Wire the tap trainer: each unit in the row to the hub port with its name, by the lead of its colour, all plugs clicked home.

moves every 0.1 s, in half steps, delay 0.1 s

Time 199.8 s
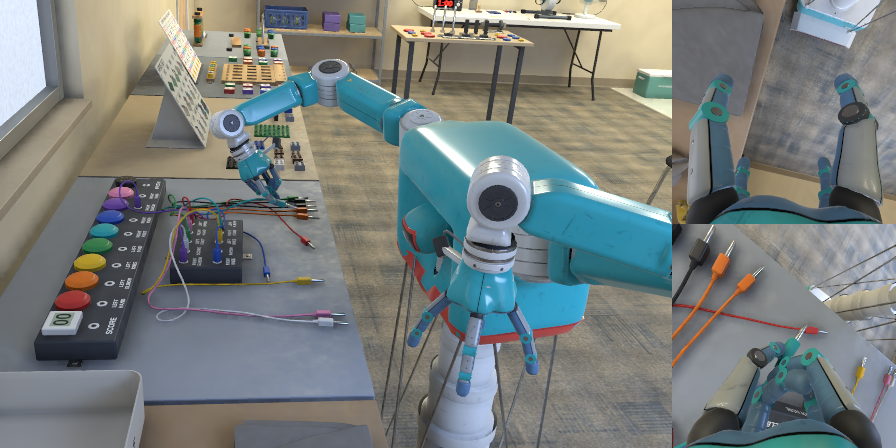C524 R472659636554584496492500400007t500493626i488500596m500514623r518500576e504593673 L552620427500600500530500596126t500573623i573500623m500427623r427500623e622582416

R434474469507514536500
R434474469510514536500
R434474469511514535500
R436474468511514535500
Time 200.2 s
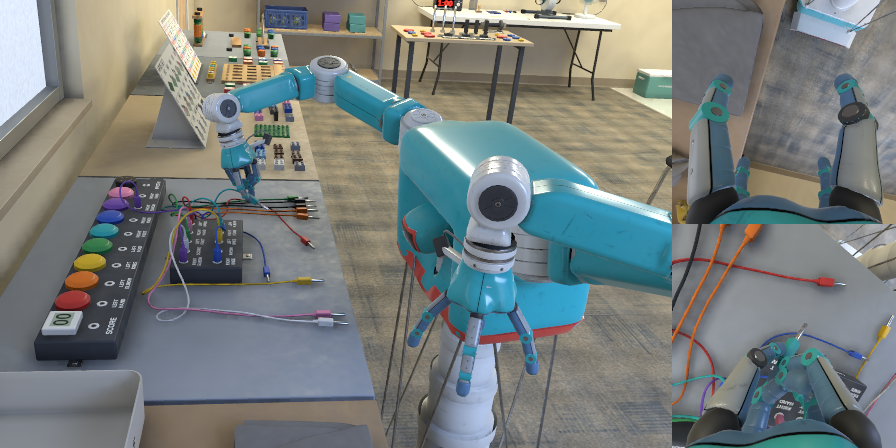C524 R458654629529596497482502402007t500493626i488500596m500514623r518500576e502591670 L552620427500600500530500595126t500573623i573500623m500427623r427500623e622582416

R434476469513516534500
R436476468516516534500e476486468
R435476466516514534500e475482464
R436476468517514533500
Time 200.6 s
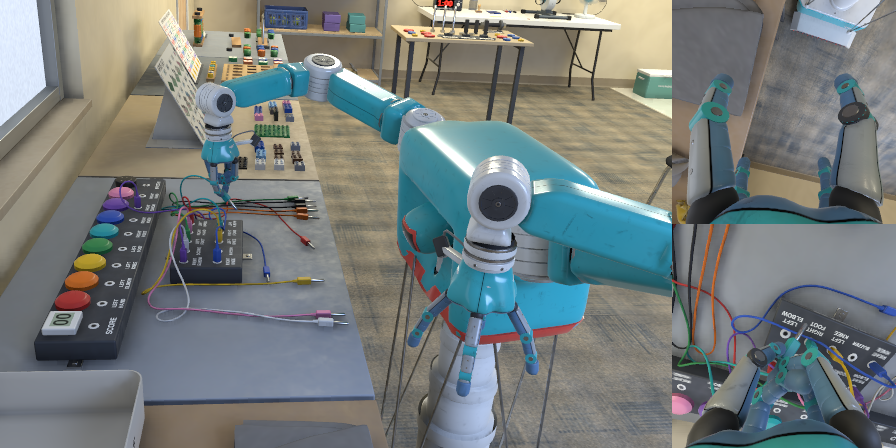C524 R443649622504600504470505405007t500493626i488500596m500514623r518500576e497589665 L552620427500600500530500595126t500573623i573500623m500427623r427500623e622582416

R437476469519516531500
R436478468519516531500
R435478466520514530500
R435478466522514529500
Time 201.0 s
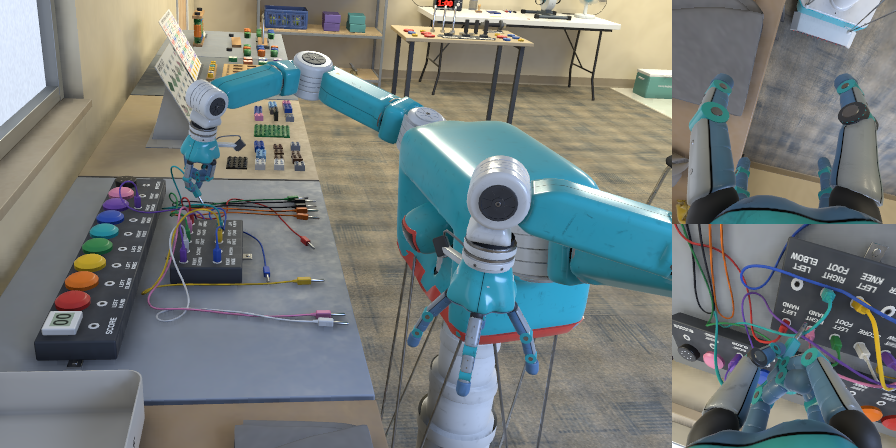C524 R428645615482597518458509410007t500493626i488500596m500514623r518500576e491586655 L552620427500600500530500596126t500573623i573500623m500427623r427500623e622582416

R436478468522516529500
R436478468523516527500
R436480468523516527500
R435484466525516526500e472506403
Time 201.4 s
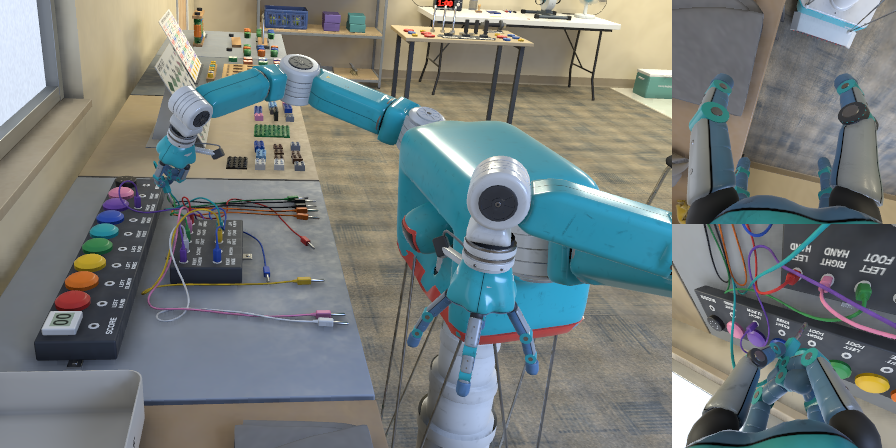C524 R414640608465587536446513417007t500493626i488500596m500515623r518500576e484586640 L552620427500600500530500596126t500573623i573500623m500427623r427500623e622582416

R429504466525516523500
R429526466521514519500
R454558476513508512500
R482574491
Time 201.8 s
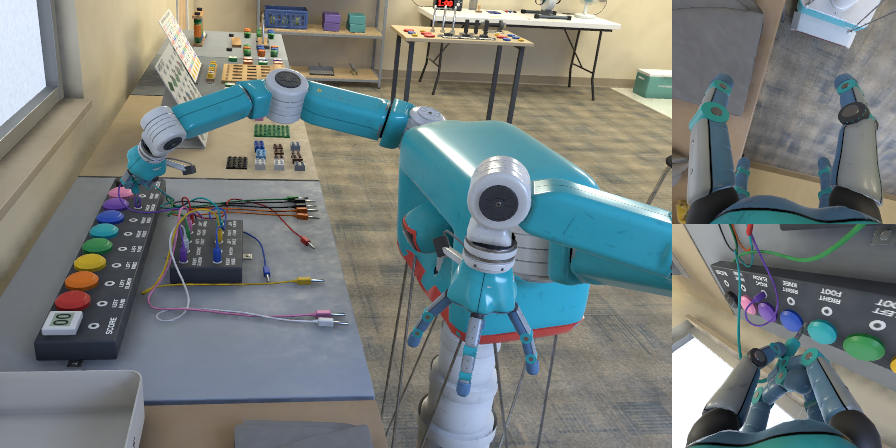C524 R398641600457572554434515426007t500493626i488500596m500515623r518500576e478592616 L552620427500600500530500596126t500573623i573500623m500427623r427500623e622582416

R504558499503500503500
R513532497
R512512495
R507506499
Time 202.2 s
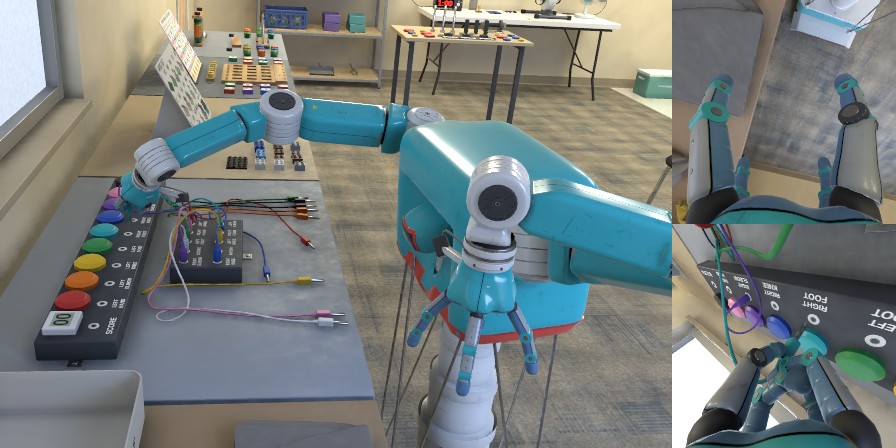C524 R397653598455569556433516427007t500493626i488500596m500515623r518500576e478600612 L552620427500600500530500596126t500573623i573500623m500427623r427500623e622582416

hold
hold
R503498500
hold
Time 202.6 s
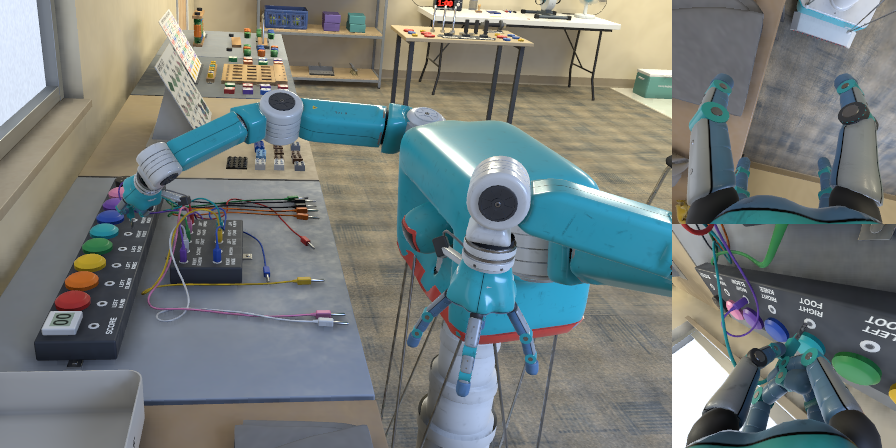C524 R398654598455569556433516427007t500493626i488500596m500515623r518500576e477601612 L552620427500600500530500596126t500573623i573500623m500427623r427500623e622582416

hold
hold
hold
R501500504491500511500
R498506507484500519500
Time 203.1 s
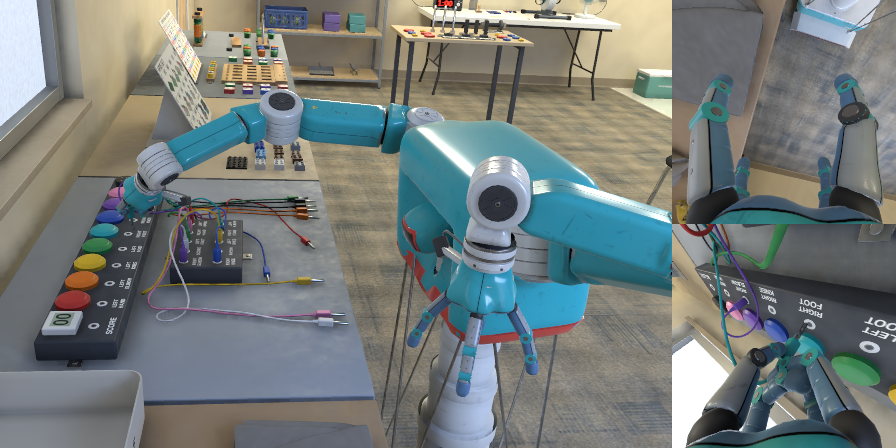C524 R398654598455569556433516427007t500493626i488500596m500515623r518500576e477601612 L552620427500600500530500595126t500573623i573500623m500427623r427500623e622582416

R495510510488500513500
R493510504
R491506502
R493506501
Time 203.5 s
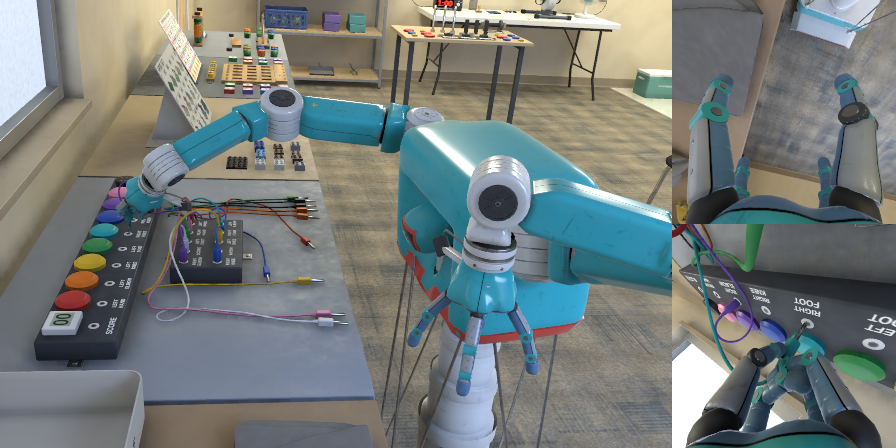C524 R397657600449570551432504427007t500493626i488500596m500515623r518500576e477601618 L552620427500600500530500595126t500573623i573500623m500427623r427500623e622582416

R498508501
R504510499
R504508499
R503504500
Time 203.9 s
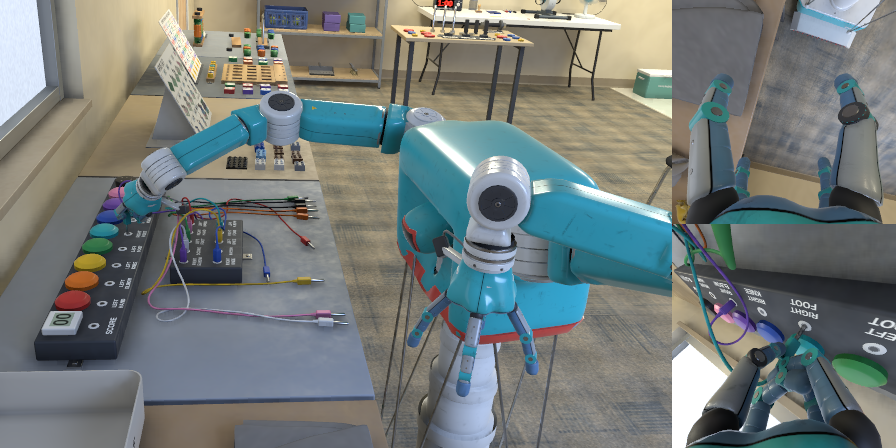C524 R396659599449570551432504427007t500493626i488500596m500515623r518500576e477602617 L552620427500600500530500595126t500573623i573500623m500427623r427500623e622582416

hold
R501500502
hold
hold
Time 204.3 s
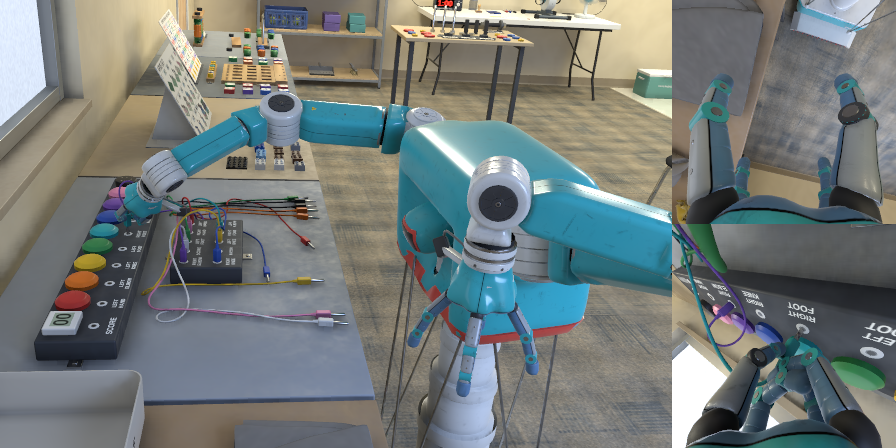C524 R396660599449570551432504426007t500494626i488500596m500515623r518500576e477603617 L552620427500600500530500596126t500573623i573500623m500427623r427500623e622582416

R504504499
R504508499
R500512503
R493516504500500500500
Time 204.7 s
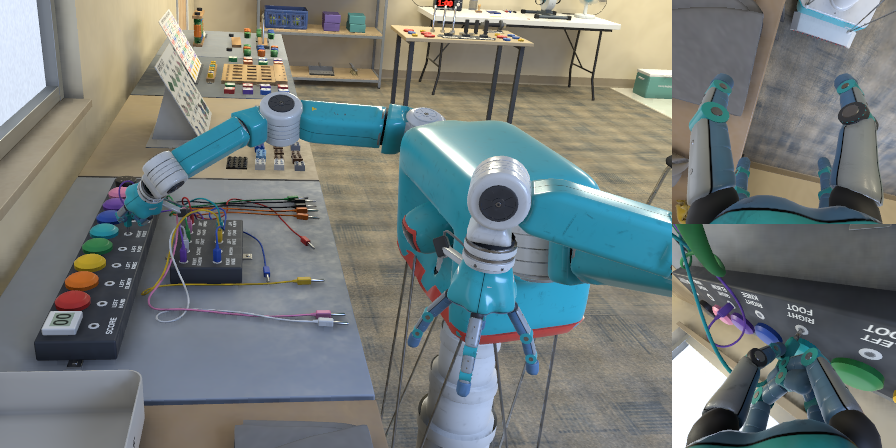C524 R396660599449570551432504426007t500494625i488500596m500515623r518500576e477603617 L552620427500600500530500596126t500573623i573500623m500427623r427500623e622582416

R494520502
R497516503
R506520500e500504500
R510524499e498504501
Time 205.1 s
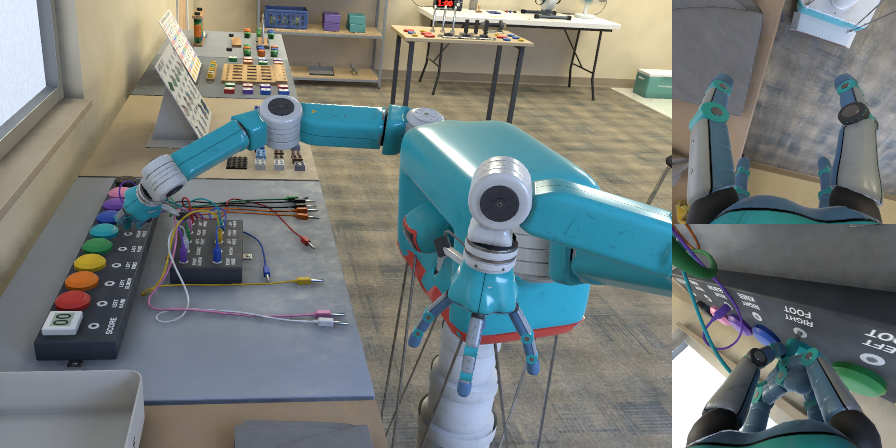C524 R396662600449569551432504427007t500494625i488500596m500515623r518500576e477605616 L552620427500600500530500596126t500573623i573500623m500427623r427500623e622582416

R509524498e500506500
R506528500
R500534500
R497538503
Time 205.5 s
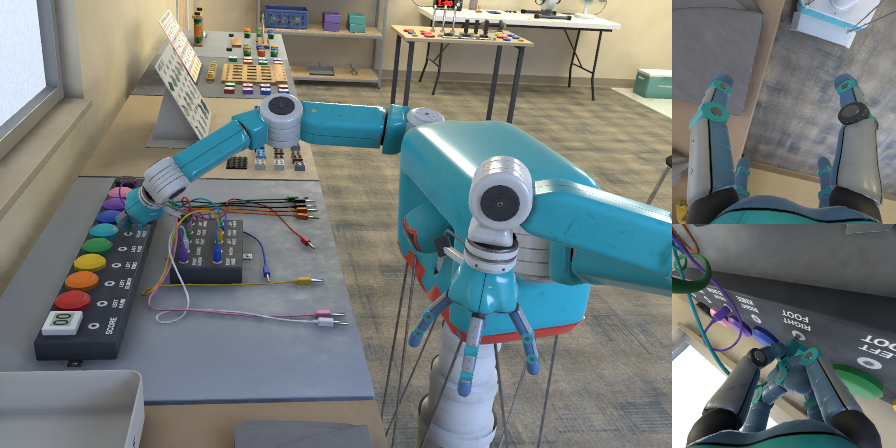C524 R396663599448568551432503427007t500494625i488500596m500515623r518500576e477604616 L552620427500600500530500596126t500573623i573500623m500427623r427500623e622582416

R498540501
R500526500
R503526500
hold
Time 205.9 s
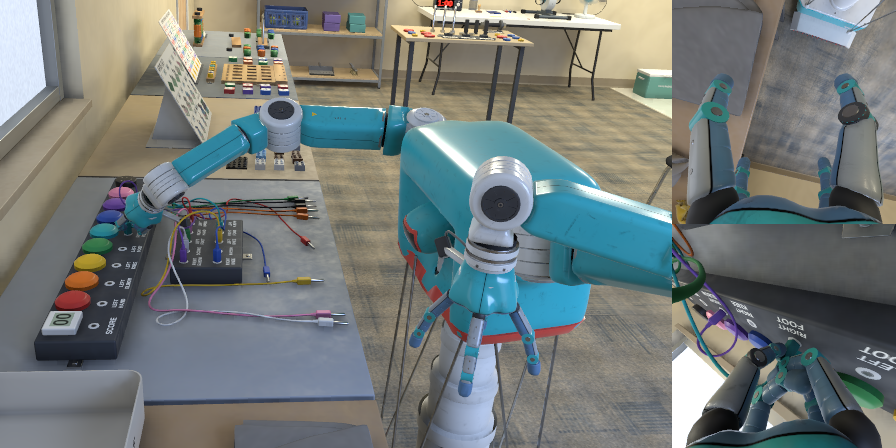C524 R396665600448569551432503427007t500494625i488500596m500515623r518500576e477606615 L553620427500600500530500595126t500573623i573500623m500427623r427500623e622582416

R500514500
R502504499
R501504502
R500504500
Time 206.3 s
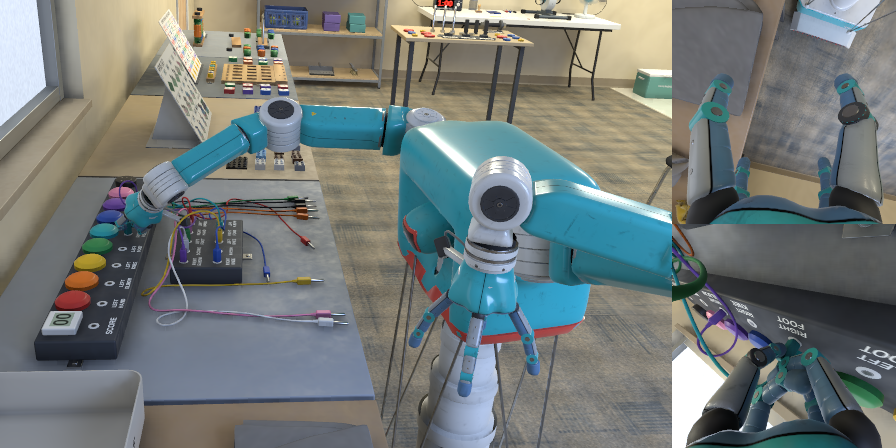C524 R396665600449569551432504427007t500494625i488500596m500515623r518500576e477606616 L552620427500600500530500595126t500573623i573500623m500427623r427500623e622582416

hold
hold
Rt500497501m500494498
Rt500476505m500500501
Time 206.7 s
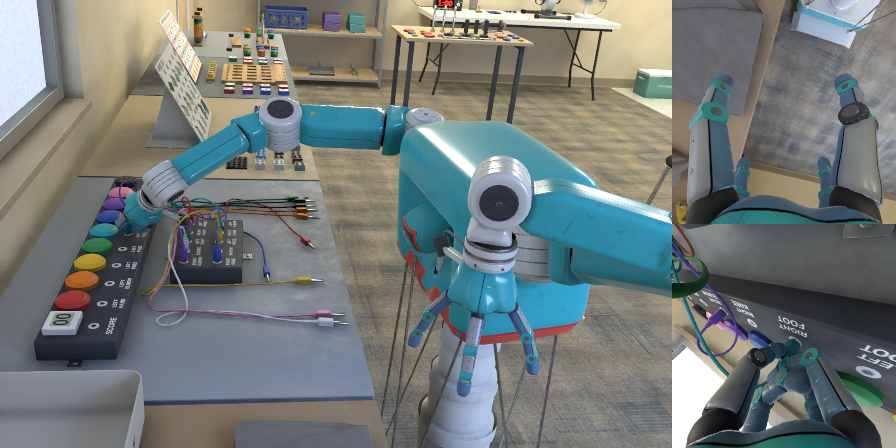C524 R396665600449569551432504427008t500494625i488500596m500515623r518500576e477606616 L552620427500600500530500596126t500573623i573500623m500427623r427500623e622582416

Rt500484502
R503502503t500484501
Rt500484499m500498499
Rt500490499m500497498
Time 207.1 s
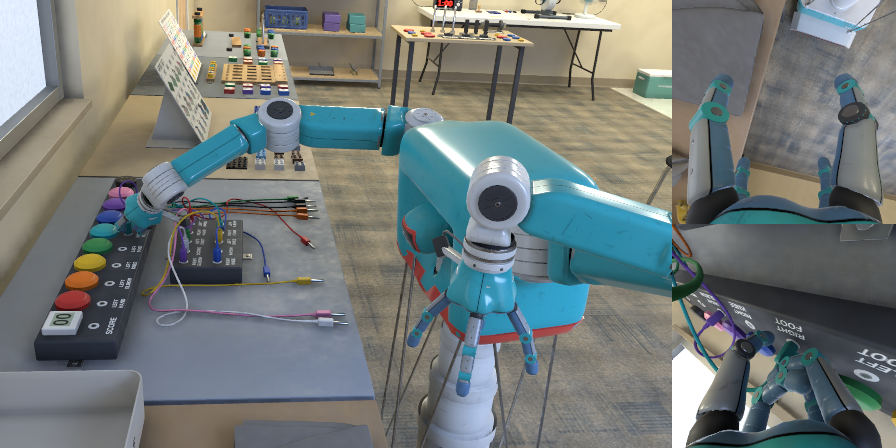C524 R396666599449570551432504426029t500474628i488500596m500517624r518500576e477606616 L552620427500600500530500596126t500573623i573500623m500427623r427500623e622582416

Rt500495499m500495496
Rt500501499m500494496
Rm500493495
Rt500499500m500492496
Rt500498501m500491497
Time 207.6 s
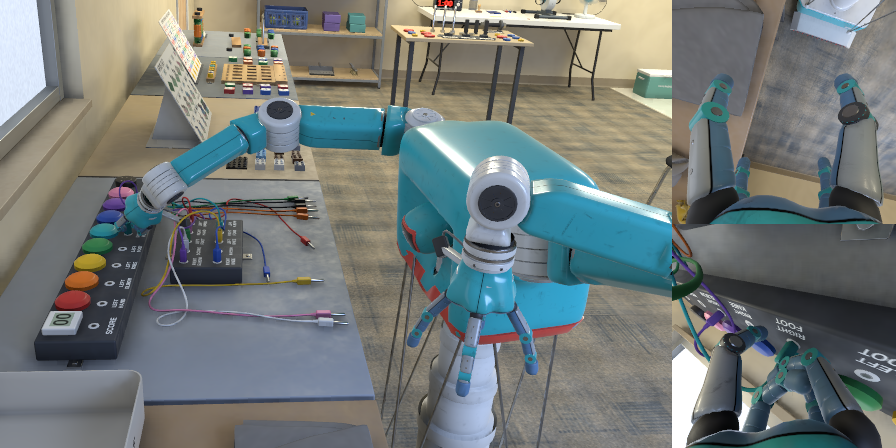C524 R396666599449570551432504426035t500467627i488500596m500516623r518500576e477606616 L552620427500600500530500595126t500573623i573500623m500427623r427500623e622582416

Rm500490498
R505492496m500490498
R517470477
R532444457
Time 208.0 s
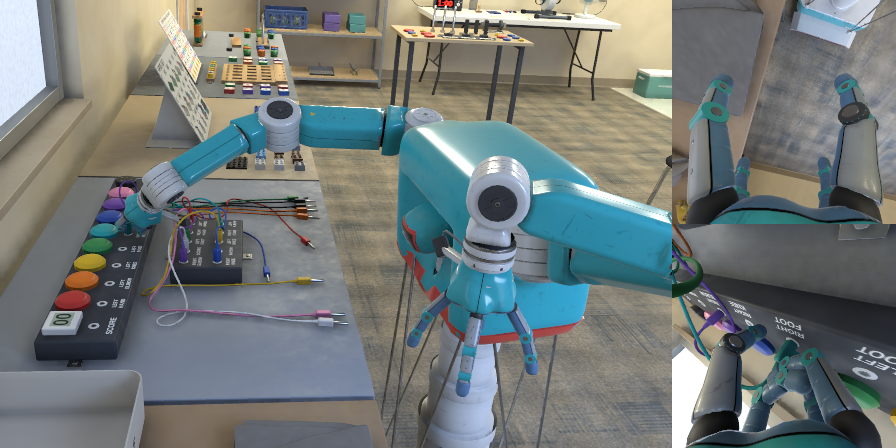C524 R396665599449570551432504426036t500465628i488500596m500514624r518500576e477606616 L552620427500600500530500595126t500573623i573500623m500427623r427500623e622582416

R538420446497498497500m500495497
R541416452492496494500t500505498m500504501
R546424480486492486500t500507497m500507502e510438536
R553440510480488480500t500507496m500507502
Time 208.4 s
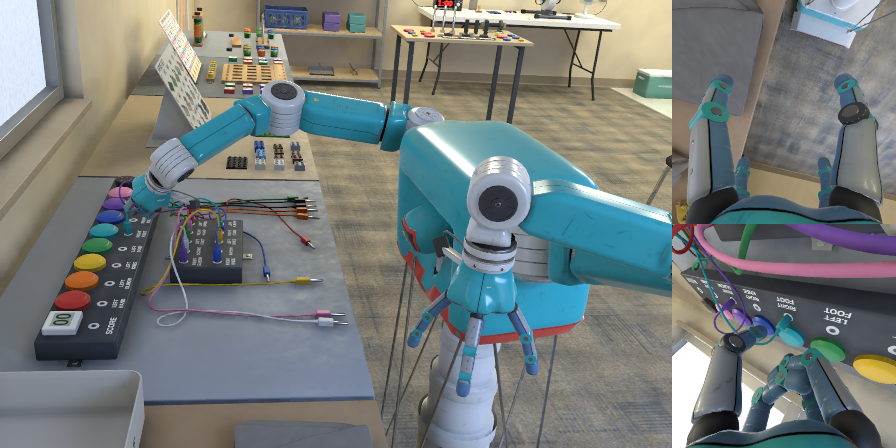C524 R405650589450573547434504425027t500468627i488500596m500509621r518500576e478596616 L552620427500600500530500596126t500573623i573500623m500427623r427500623e622582416

R554466536479486476500t500506497
R551492548478486474500t500504498
R548508554478486471500
R548510554478486471500t500502499
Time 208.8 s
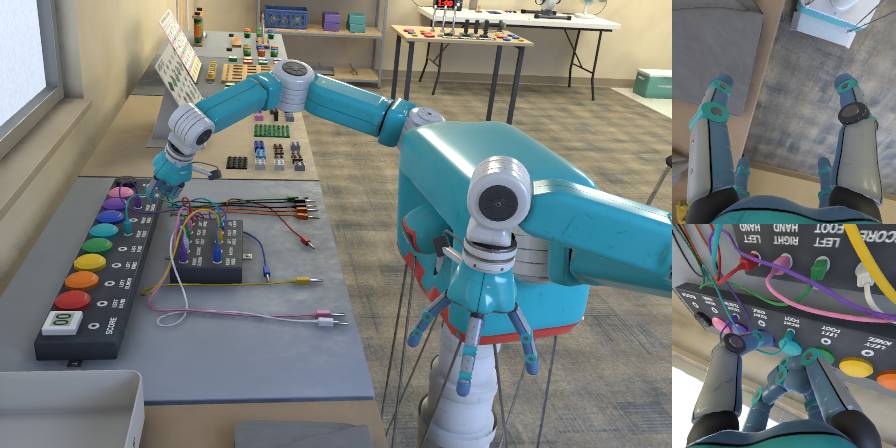C524 R416645596462587530443503418026t500475623i488500596m500514623r518500576e481588634 L552620427500600500530500596126t500573623i573500623m500427623r427500623e622582416

R547510555480486473500t500501499
R548512556481486471500
R548512556483486470500
R547512555483486470500
